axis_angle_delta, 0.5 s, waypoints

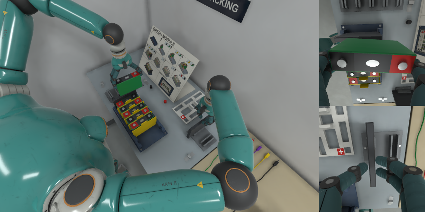R 513 -313 154, 0 -1 -100, -26 -97 1, 12, tips 0 -15 145, 12 14 147, -12 14 147. L 418 81 237, 1 0 -100, 94 -34 1, 126, tips 0 73 146, 12 -70 146, -12 -70 146. Base. Camera 143 -369 770, 40 36 -84, 64 -77 -2

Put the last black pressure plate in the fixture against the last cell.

right position: -0.1 0.0 0.0; gripper: 1.2; thumb: 0.0 0.1 0.0; index: 0.0 0.0 0.0; middle: 0.0 0.0 0.0
left position: -7.7 -18.8 -0.5; rotation: 0.09 0.01 1.00 7.3; gripper: 11.1; thumb: 0.0 -2.8 0.6; index: 0.0 2.4 0.4; middle: 0.0 2.3 0.4
base: 0.0 0.0 0.0
